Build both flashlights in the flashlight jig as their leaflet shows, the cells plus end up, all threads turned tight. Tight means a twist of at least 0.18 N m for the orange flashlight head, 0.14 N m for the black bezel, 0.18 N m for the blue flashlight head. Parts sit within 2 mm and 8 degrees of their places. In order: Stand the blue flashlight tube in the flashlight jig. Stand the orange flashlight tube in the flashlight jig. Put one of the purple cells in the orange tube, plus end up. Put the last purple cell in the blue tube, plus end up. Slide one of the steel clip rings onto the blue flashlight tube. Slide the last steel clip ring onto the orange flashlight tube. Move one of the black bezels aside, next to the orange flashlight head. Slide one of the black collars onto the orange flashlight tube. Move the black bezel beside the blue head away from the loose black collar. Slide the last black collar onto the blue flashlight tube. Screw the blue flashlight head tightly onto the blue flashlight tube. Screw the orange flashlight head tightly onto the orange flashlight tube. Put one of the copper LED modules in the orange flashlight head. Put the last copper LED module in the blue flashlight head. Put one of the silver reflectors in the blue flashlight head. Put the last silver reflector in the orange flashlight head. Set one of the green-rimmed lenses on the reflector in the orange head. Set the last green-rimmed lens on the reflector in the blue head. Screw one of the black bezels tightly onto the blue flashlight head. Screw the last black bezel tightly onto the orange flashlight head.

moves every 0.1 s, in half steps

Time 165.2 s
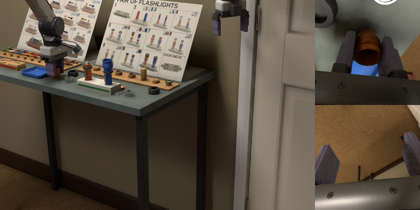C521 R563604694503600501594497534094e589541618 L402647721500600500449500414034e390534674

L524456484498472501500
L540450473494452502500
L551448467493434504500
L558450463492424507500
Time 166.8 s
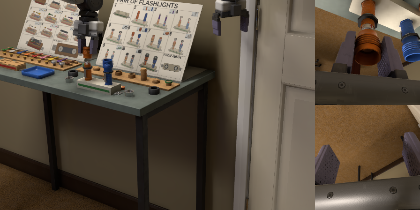C521 R563604694503600501594497534094e589541618 L437622697493598480594500466034e387539656

hold
hold
L500502500
L500506500
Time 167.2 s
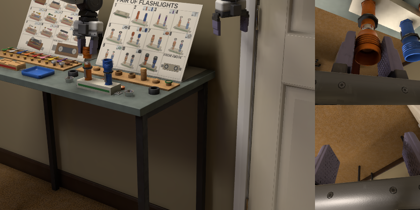C521 R563604694503600501594497534094e589541618 L437622697493598480594500466034e387539656

L500510500
L500512500502500499500
L500512500e501500504
L499512498
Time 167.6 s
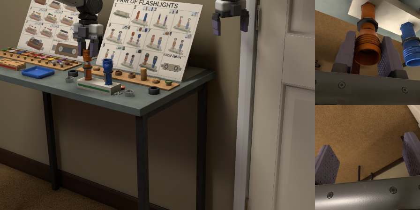C521 R563604693503600501594497534094e589541618 L436625697493598481594500466034e388539656

L500510500
L500510500
L500508500
L499504496
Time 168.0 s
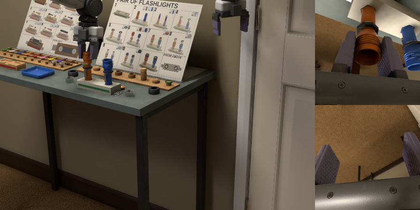C521 R563604694503600501594497534094e589541618 L436627697493598481594499466034e389540657

L498502494504500499500
L499502496511500496500
L499504498521500493500
L497508497527500492500
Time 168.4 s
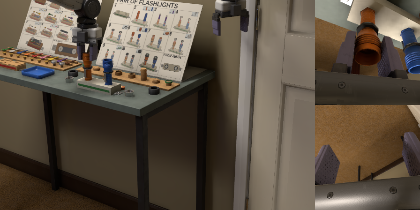C521 R563604694503600501594497534094e589541618 L436627696497600492594500466034e387539653

L497508499524500490500
L500508500515500493500
hold
L500502500
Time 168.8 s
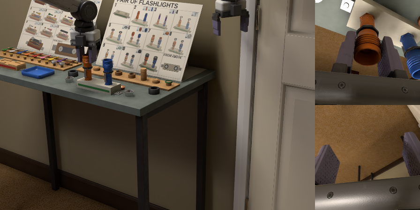C521 R563604694503600501594497534094e589541618 L436629696501600501594500466034e386539648

hold
hold
L500502500500542500500
L500502500500584500500
L500502500500602500500
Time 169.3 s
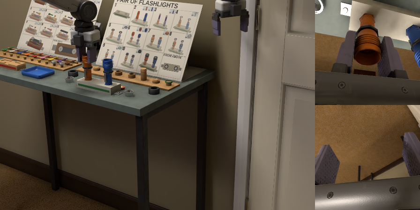C521 R563604694503600501594497534094e589541618 L436629696501600500579500439034e385537651

L500502500500602500500e488478543
L500502500500600500500
L500502500500600500500
L500502500500602500500
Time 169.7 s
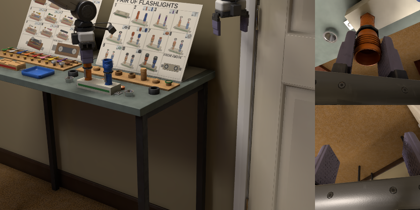C521 R563604694503600501594497534094e589541618 L436629696501600500515500401034e382532660

L500502500500602500500
L502502499500602500500e499478549
L502502499500600500500
L500502500500600500500
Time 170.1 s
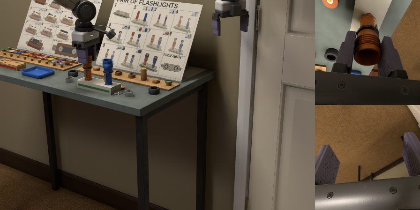C521 R563604694503600501594497534094e589541618 L436629696500600499442500418034e382528670

L500502500500600500500
L500502500500602500500
L500502500498602501500e508488533
L502502499498600501500e504496513
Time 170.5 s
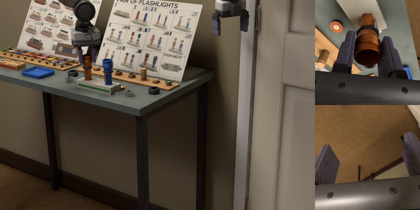C521 R563604694503600501594497534094e589541618 L436629696500600499402500481034e383523679

L502502499500600500500e502500506
L500502500500600500500e501500502
L500502500499602498500e505494517
L502502499500602500500
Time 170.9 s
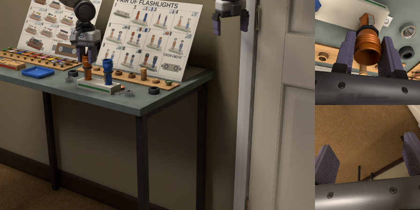C521 R563604693503600501594497534094e589541618 L436629696499600499415500553034e383522681

L502502499500602500500
L502502499498602501500
L500502500498594501500
L500502500500558500500
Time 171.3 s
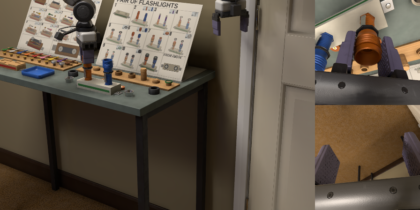C521 R563604694503600501594497534094e589541618 L436629696499600500474500597034e388517694

R500500500 L500502500500520500500
hold
hold
L500500500500500500500
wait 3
L500500500500500500511
hold
hold
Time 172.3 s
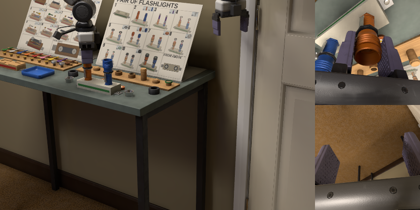C521 R563604694503600501594497534094e589541618 L436629696499600500484500599034e389516695

hold
hold
hold
L500500500500482500500
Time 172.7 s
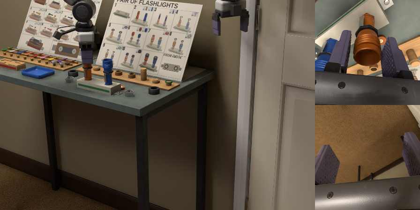C521 R563604694503600501594497534094e589541618 L436629696499600500484500599045e389516695

L500502500500440500500
L499502498498408501500
L499502498498396501500
L500500500500394500500
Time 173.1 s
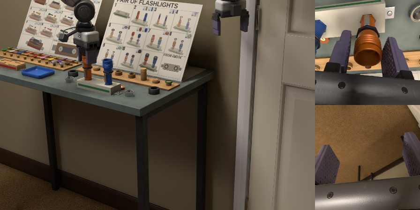C521 R563604694503600501594497534094e589541618 L436629696499600499431501573045e385521686

L500500500503394501500
L500500500501394502500
L500500500500394500500
L498500501502394499500
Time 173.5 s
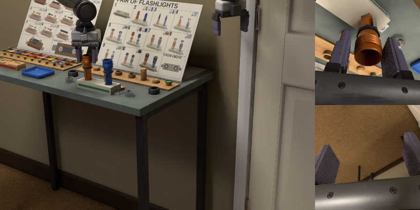C521 R563604694503600501594497534094e589541618 L436629696500600498400500501045e382526673

L499502498501396502500
L500502500500396500500
L501500502502394499500
L500500500501394502500
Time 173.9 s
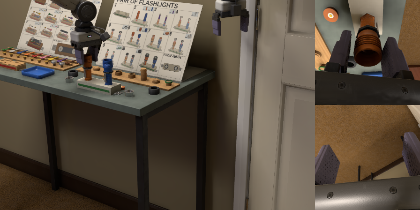C521 R563604694503600501594497534094e589541618 L436629696501600499429500429045e382532662

L500500500501394502500
L500500500500394500500
L499500498500394500500
L500500500500394500500
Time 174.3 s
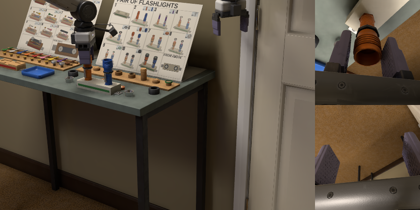C521 R563604694503600501594497534094e589541618 L436629696501600499502499400045e384536653

L502500499501396502500
L502500499501396502500
L502500499502394499500e516520465
L500500500502394499500
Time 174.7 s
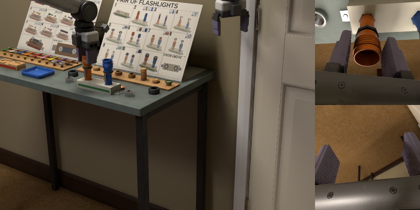C521 R563604694503600501594497534094e589541618 L436629696501600500573500431045e388541644

L500500500500394500500
L502502499500394500500
L500502500500394500500
L500500500501394502500
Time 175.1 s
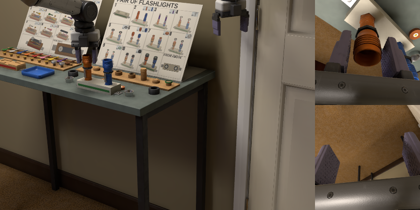C521 R563604694503600501594497534094e589541618 L436629696501600501600499504045e394546636

L500500500501394502500e534522468
L502500499500394500500
L500500500500394500500
L502500499500412500500
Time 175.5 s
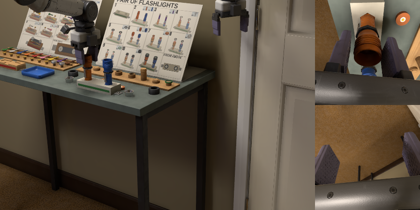C521 R563604694503600501594497534094e589541618 L436629696500600500566500575045e402551629

L502500499500452500500
hold
L498500501
hold
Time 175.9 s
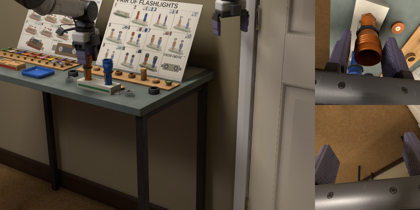C521 R563604694503600501594497534094e589541618 L436629696500600500549500587045e405553626

L498500501500500500460
L499500503500500500460
L499500503500518500460
L501500502500558500500
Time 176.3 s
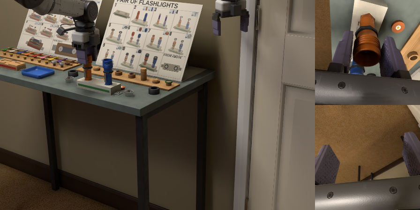C521 R563604694503600501594497534094e589541618 L436629696500600500558500581036e405553627

L500500500500590500460
L500500500500604500500
L500500500500606500500e456472539
L500500500500606500500
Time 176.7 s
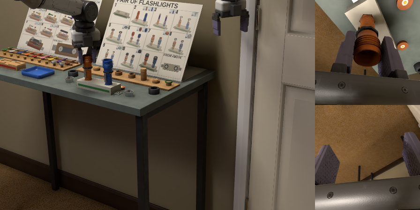C521 R563604694503600501594497534094e589541618 L436629696500600501598500518035e396548634

L498500501500604500500
L500500500500604500500
L500500500500606500500
L500500500498606501500
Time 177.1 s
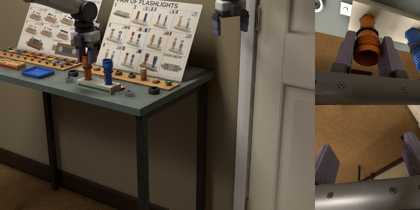C521 R563604694503600501594497534094e589541618 L436629696501600500582500442035e389543642

L500500500500604500500
L500500500500604500500
L500500500500606500500e482476543
L500500500500606500500
